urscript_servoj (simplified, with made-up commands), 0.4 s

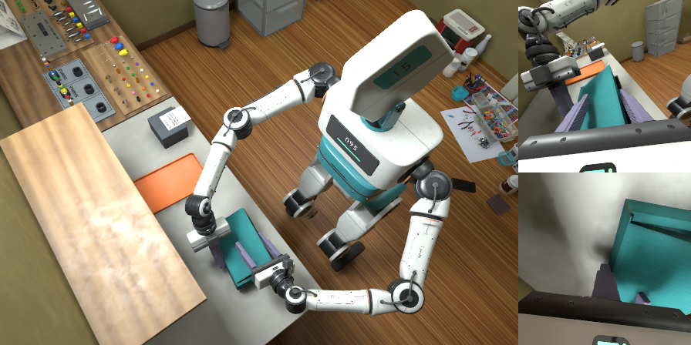R joints 78 13 -84 49 -77 65 -54, 623 -9 846, 7 50 -86, -99 13 0, 0. L joints 66 37 -80 77 -40 53 -97, 512 0 899, -6 -92 -39, -97 15 -20, 74. Torso joints 334. Base. Camera 752 281 2120, -31 -34 -89, -80 60 4
right: servoj([1.3690, 0.2323, -1.4669, 0.8466, -1.3355, 1.1416, -0.9362])
right: rq_move(255)
left: servoj([1.1434, 0.6422, -1.3933, 1.3419, -0.7020, 0.9317, -1.6875])
left: rq_move(108)
set_torso([0.334])
set_base([0.000, 0.000, 0.0000])

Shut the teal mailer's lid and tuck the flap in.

right: servoj([1.3680, 0.2303, -1.4667, 0.8421, -1.3351, 1.1412, -0.9385])
right: rq_move(254)
left: servoj([1.1609, 0.6145, -1.4159, 1.2894, -0.6900, 0.9834, -1.6210])
left: rq_move(110)
set_base([0.000, 0.000, -0.0001])
